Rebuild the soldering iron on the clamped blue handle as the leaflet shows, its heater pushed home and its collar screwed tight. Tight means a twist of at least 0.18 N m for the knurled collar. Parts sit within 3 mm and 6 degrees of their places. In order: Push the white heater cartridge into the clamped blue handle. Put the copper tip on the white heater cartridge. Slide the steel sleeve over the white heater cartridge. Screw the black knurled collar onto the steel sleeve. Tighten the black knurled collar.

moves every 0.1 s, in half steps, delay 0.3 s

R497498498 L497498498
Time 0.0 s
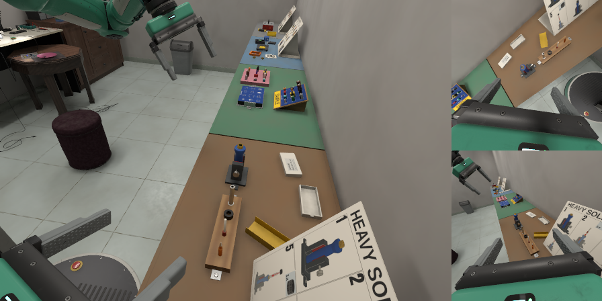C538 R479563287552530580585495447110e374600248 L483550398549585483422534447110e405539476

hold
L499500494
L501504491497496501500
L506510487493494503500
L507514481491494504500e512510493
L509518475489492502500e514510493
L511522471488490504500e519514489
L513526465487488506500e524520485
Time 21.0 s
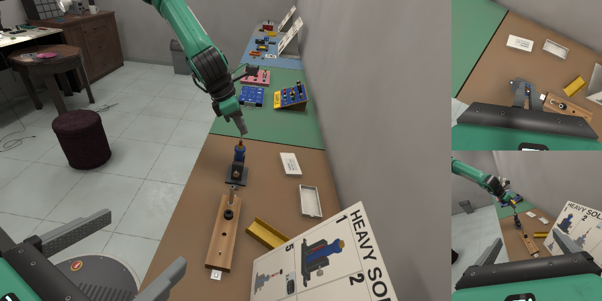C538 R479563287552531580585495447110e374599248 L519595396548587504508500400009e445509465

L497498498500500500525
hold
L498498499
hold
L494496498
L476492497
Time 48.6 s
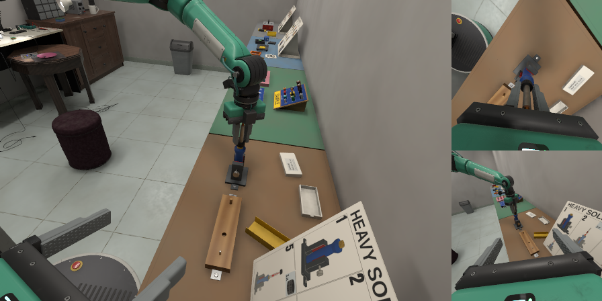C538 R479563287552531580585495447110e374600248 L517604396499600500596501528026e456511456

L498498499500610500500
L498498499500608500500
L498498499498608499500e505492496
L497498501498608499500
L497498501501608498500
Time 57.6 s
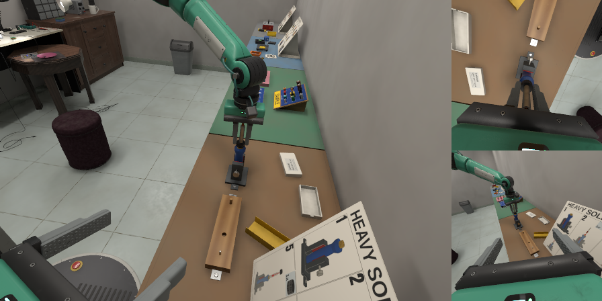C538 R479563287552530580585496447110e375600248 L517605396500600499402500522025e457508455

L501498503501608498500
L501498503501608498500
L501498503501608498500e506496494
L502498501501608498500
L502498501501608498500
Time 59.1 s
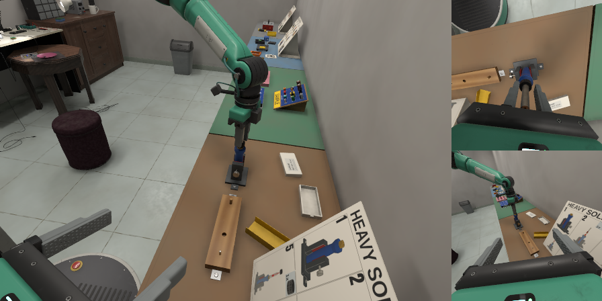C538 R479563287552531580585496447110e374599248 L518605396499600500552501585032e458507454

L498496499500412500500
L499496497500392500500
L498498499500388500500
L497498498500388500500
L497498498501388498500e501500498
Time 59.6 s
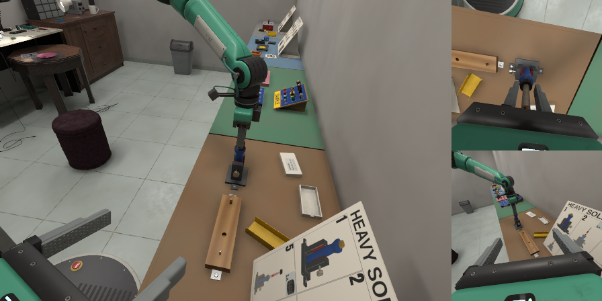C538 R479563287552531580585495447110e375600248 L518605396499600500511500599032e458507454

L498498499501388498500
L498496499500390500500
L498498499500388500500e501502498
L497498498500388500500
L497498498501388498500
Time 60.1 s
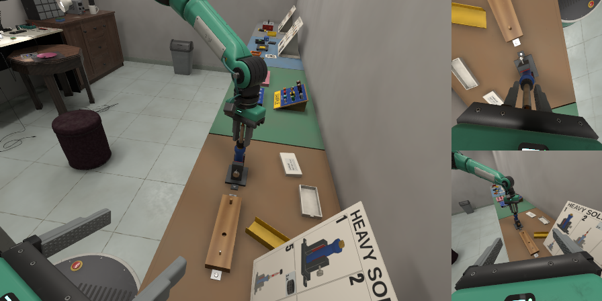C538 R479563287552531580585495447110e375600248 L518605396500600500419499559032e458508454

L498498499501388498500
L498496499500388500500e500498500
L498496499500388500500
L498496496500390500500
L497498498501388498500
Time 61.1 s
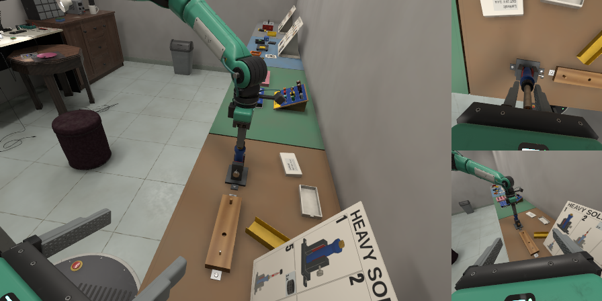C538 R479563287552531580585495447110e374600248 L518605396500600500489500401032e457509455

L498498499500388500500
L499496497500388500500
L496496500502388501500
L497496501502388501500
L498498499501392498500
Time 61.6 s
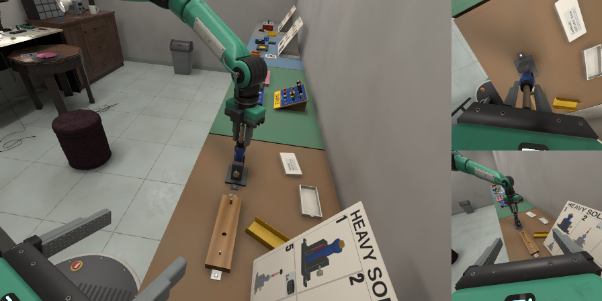C538 R479563287552531580585496447110e375600248 L518605396500600499580500441032e457510455

L498498499501408498500e501500498
L497498498500428500500
L499498497500458500500
L497498498
hold
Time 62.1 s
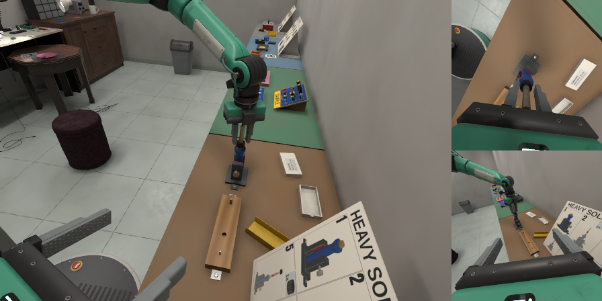C538 R479563287552531580585495447110e375600248 L518605396500600500595500531032e456511456

L498496499500502500490
L498498499
L498498499500500500500
hold
L500498500500508500500
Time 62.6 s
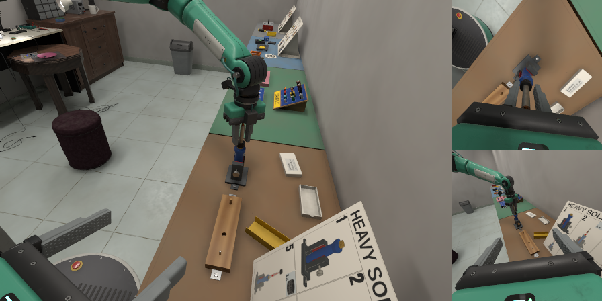C538 R479563287552531580585495447110e374600248 L517605396499600500591501541026e456511456

L500498500500546500496
L500498500500586500500
L500498500501604498500e505494496
L500498500501608498500
L500498500500610500500
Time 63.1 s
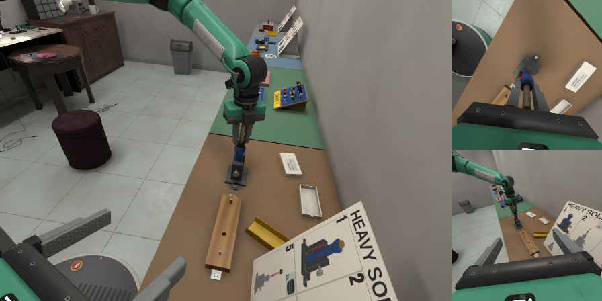C538 R479563287552531580585495447110e374600248 L517605396499600500598501520026e456511456

L498498499498610499500
L498498499498608499500e505494496
L498498499501608498500
L498498499501610498500
L497498501500610500500
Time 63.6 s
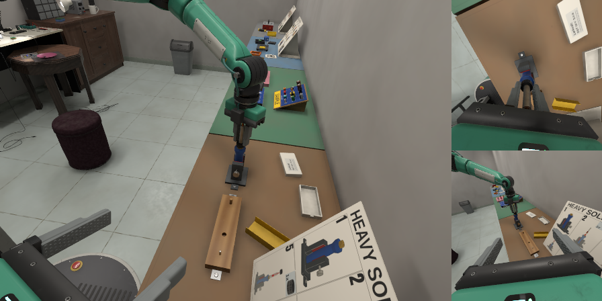C538 R479563287552531580585495447110e374600248 L518605396499600500569500428026e456511455

L497498501500608500500e505494496
L497498501500608500500
L497498501500608500500
L499498502500608500500
L498498503500608500500e506498494
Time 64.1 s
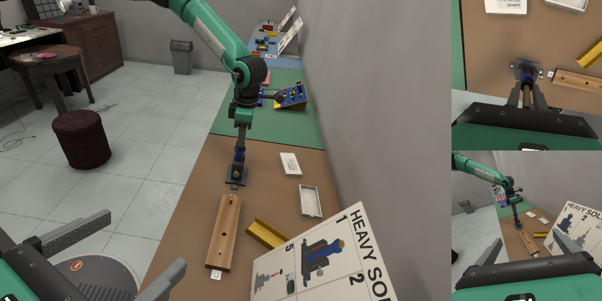C538 R479563287552530580585495447110e374600248 L518605396500600500475500403026e457509455

L498498503500608500500
L498498503500608500500
L498498503501608498500
L500498504501610498500e506496494
L500498504503610499500
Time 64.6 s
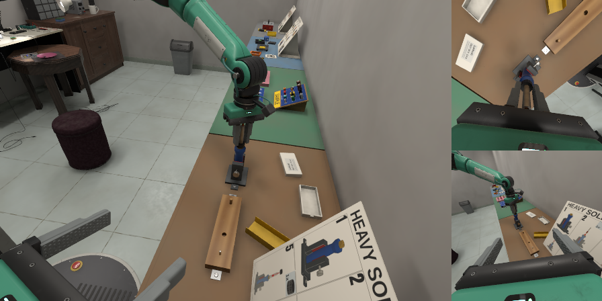C538 R479563287552530580585496447110e374600248 L517605396500600499405499470026e457509455

L501498503503608499500
L501498503501608498500
L501498503500608500500e506496494
L501498503500608500500
L501498503501608498500
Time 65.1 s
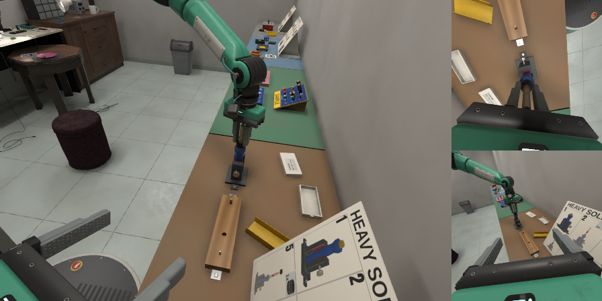C538 R479563287552530580585495447110e374599248 L517605396500600500424500565025e457508455

L501498503501608498500e506496494
L502498501501608498500
L502498501501602498500
L502498501501564498500
hold
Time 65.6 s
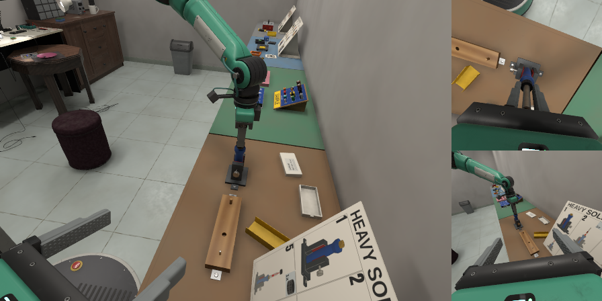C538 R479563287552530580585495447110e374600248 L517605396499600500515501599025e458507454

L502498501501504498500
hold
hold
L502498501501498498510
L502498501501498498507
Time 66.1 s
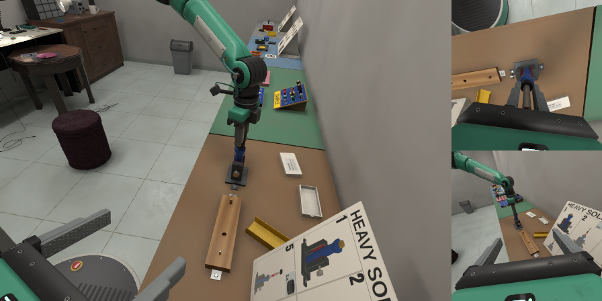C538 R479563287552530580585495447110e375600248 L517605396499600500552501585025e458507454

hold
hold
L497496498500492500500
L497496498500456500500
L497498498500418500500e501500498
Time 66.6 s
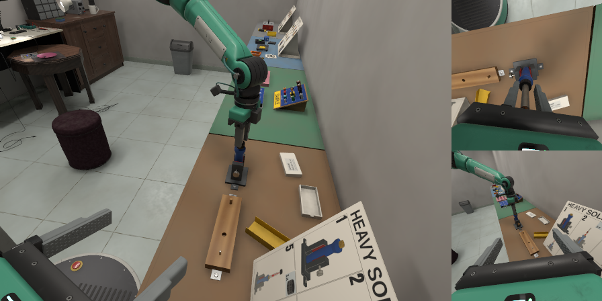C538 R479563287552531580585496447110e375600248 L518605396500600500552500586032e458507454

L497498498500400500500
L498498499500396500500
L498498499500396500500e501504498
L498498499501396498500
L498496496501396498500
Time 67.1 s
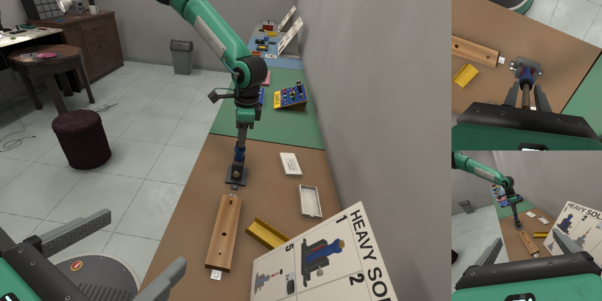C538 R479563287552531580585495447110e374599248 L518605396499600500494500600032e458507454

L497498498500396500500e505498496
L498496499500396500500
L498496499500396500500
L497496498500396500500
L497498498500396500500
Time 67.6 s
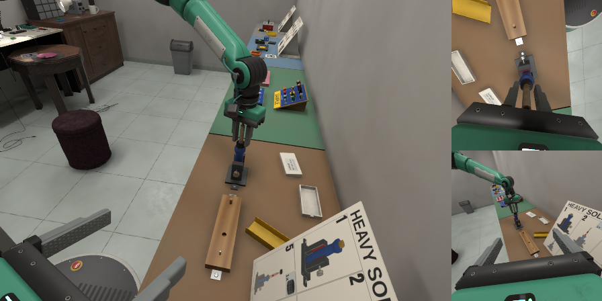C538 R479563287552531580585496447110e374600248 L518605396500600500414500551032e458508454

L498498499501396498500
L498498499501396498500e501500498
L498498499500396500500
L498496499500396500500
L497498498500396500500e501504498
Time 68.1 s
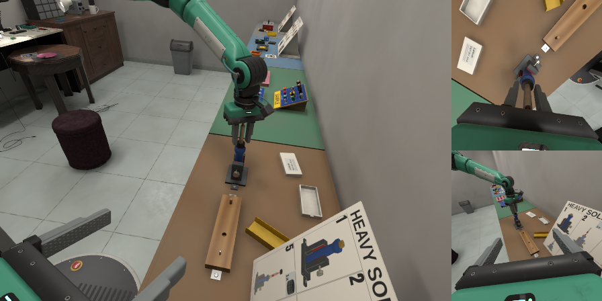C538 R479563287552531580585495447110e375600248 L518605396500600500410500457032e457509455

L497496498500396500500
L497498498500396500500
L498498499501396498500e501504498
L498498499501396498500
L498496499500396500500
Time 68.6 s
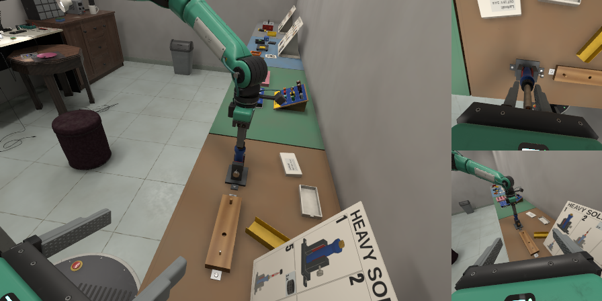C538 R479563287552531580585495447110e374600248 L518605396499600499485499401032e457509455

L497498498500396500500e506500494
L498498499500396500500
L498496499500396500500
L497498501503402499500
L497498498514440497500
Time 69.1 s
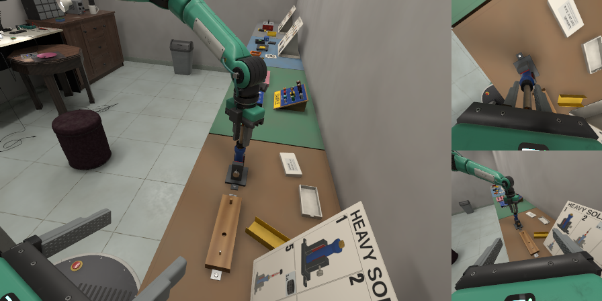C538 R479563287552531580585496447110e374600248 L518605396500600500573500432032e457510455

L497498498527478496500
L498498496533498493500
L499500497536502492500e536494459
L499504497530500493500
L499506497525500495500
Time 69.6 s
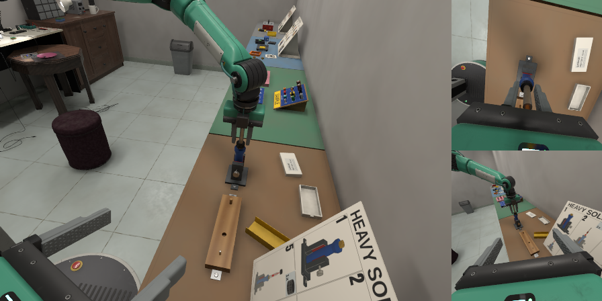C538 R479563287552531580585495447110e374600248 L518605396502599513598501482032e459510453

L496506500
L496504500
hold
hold
L498498499502500501467
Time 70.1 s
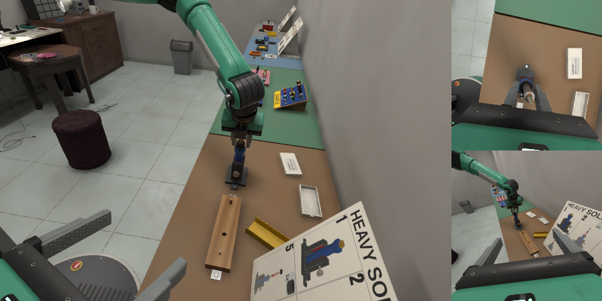C538 R479563287552531580585496447110e374599248 L518607396506594533598500481032e466510445

hold
hold
hold
hold
hold
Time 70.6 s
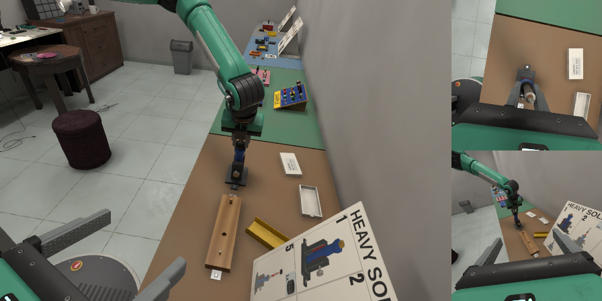C538 R479563287552531580585495447110e374599248 L517607396506594534598501481026e466511444

L498498499498516499500
L498498499498532499500e495492508
L498498499500538500500
L498498499501540498500
L498498499501540498500
L498498499500538500500
L498498499498538499500
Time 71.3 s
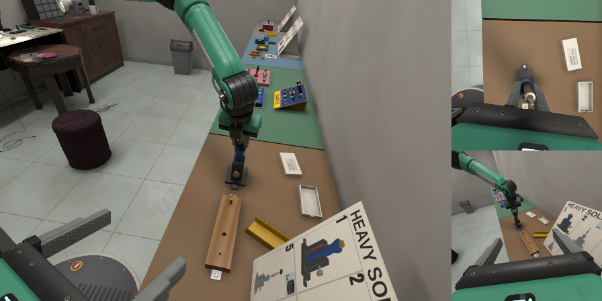C538 R479563287552530580585495447110e374599248 L518607396513594531592501460026e465509446

L498498499498538499500e494488510
Re506504499 L498498499500538500500
L498498499500538500500
L498498499500538500500
L498498499500538500500
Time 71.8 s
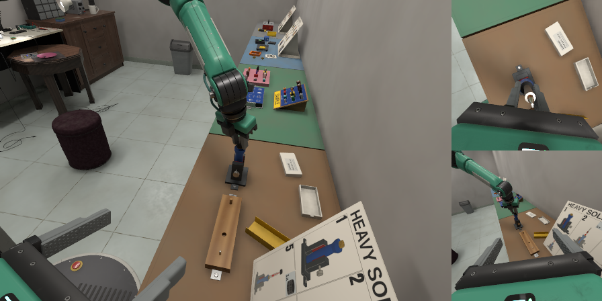C538 R479563287552531580585496447110e375600248 L518607396524594524571500430026e462507450

L498498499500538500500
L497498501500538500500
L497498501500538500500
L497498501500538500500
L497498501500538500500
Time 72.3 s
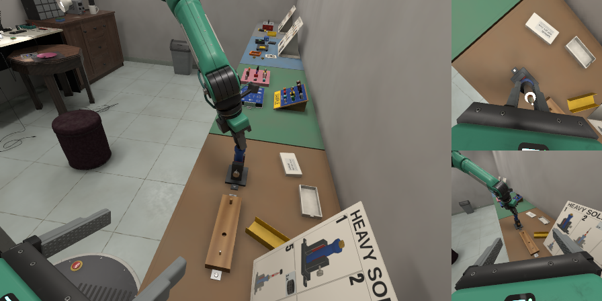C538 R479563287552531580585495447110e374600248 L518607396531594514542500409026e459505454

L497498501500538500500
L497498501500538500500e483506515
L497498501500538500500
L497498501500538500500
L497498501500538500500
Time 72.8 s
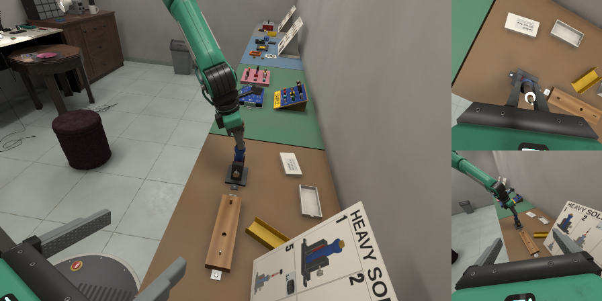C538 R479563287552530580585495447110e374600248 L518607396534594502506500400026e454504458

L497498501500538500500
L497498501500538500500
L496498502500538500500e485508512
L496498502500538500500
L498498503500538500500
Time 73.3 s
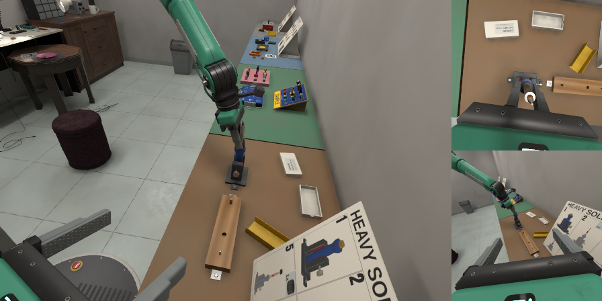C538 R479563287552531580585495447110e375600248 L518607396532594490470500405026e451504462

L498498503500538500500
L498498503499538502500
L498500503499536502500
L498500503500536500500
L498500503500538500500
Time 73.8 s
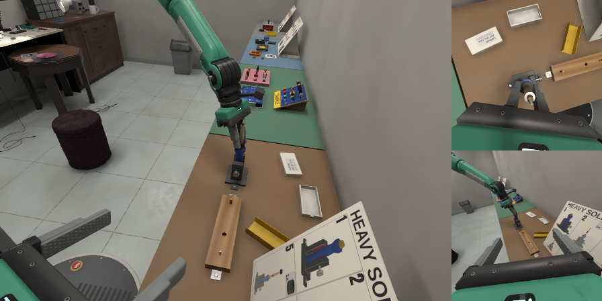C538 R479563287552530580585495447110e375600248 L518607396527594479438500422026e448504464

L498500503500538500500
L498500503502538501500
L498500503502538501500
L498500503502538501500
L500500504502538501500
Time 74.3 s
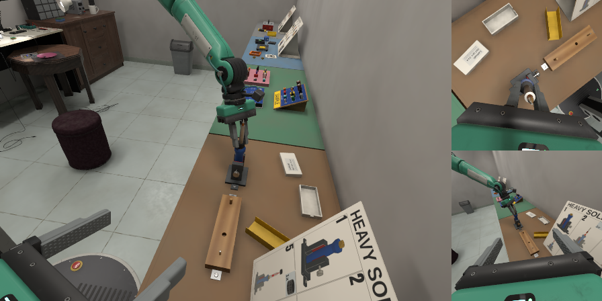C538 R479563287552530580585496447110e375600248 L518607396518594470414500448026e448505464

L500500504502538501500
L500500504500540500500
L500500504500540500500
L500500504503540499500e517504485
L501500503503540499500
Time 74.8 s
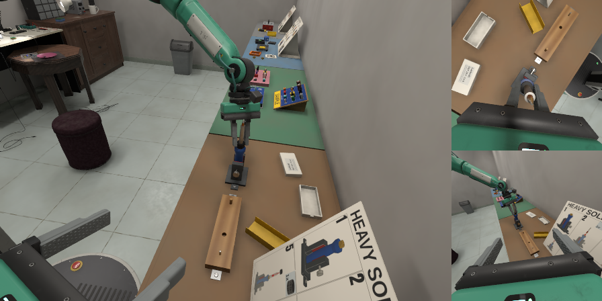C538 R479563287552530580585495447110e375600248 L517607396506594466402499481026e449507463

L500500500502540501500
L500500500500538500500
L498498499500524500500
hold
hold
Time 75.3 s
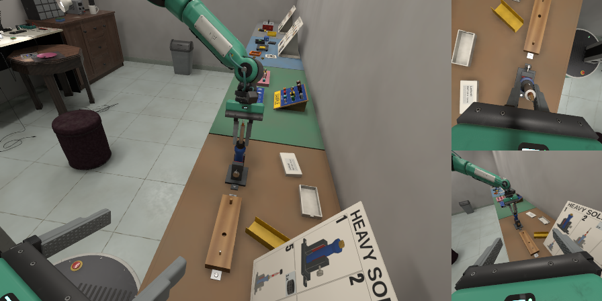C538 R479563287552530580585495447110e374599248 L517607396494594466401499517025e452509460

L498498499501504498520
hold
hold
hold
L498494499
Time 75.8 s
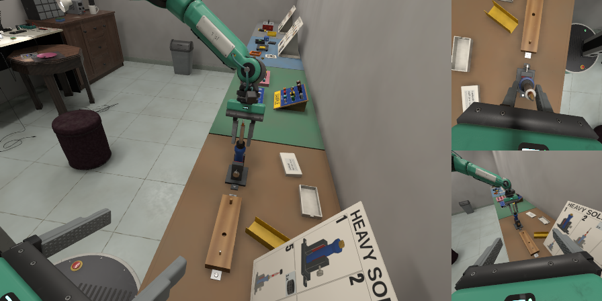C538 R479563287552531580585495447110e374599248 L518607397492594466403500523045e453510459

L500476504
L501452513
L504426524
L503406533e480462520
L496396533
